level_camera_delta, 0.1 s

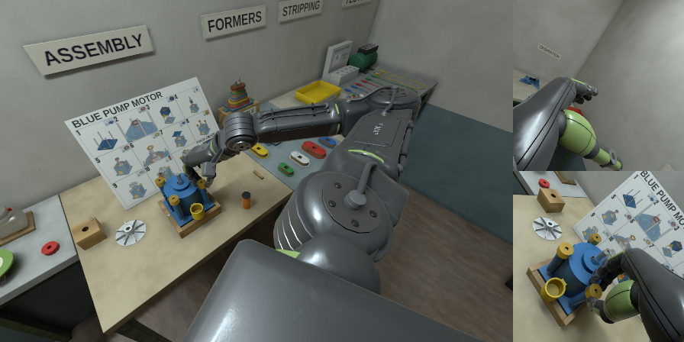R -149 458 411, -7 100 3, -93 -7 37, 15, tips 15 32 124, 25 63 126, 5 62 125, -10 43 56, -22 42 51. L -516 10 -209, -75 16 64, 66 29 69, 96, tips 15 12 123, 21 -106 124, 4 -106 125, -13 -107 122, -28 -104 102. Base. Head -65 45. Camera 1421, 0 71 70, 100 0 0

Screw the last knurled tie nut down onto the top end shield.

R500501500500539500485t505525490i496484494m500487494r500500500l500500500 L500500500 B500500500
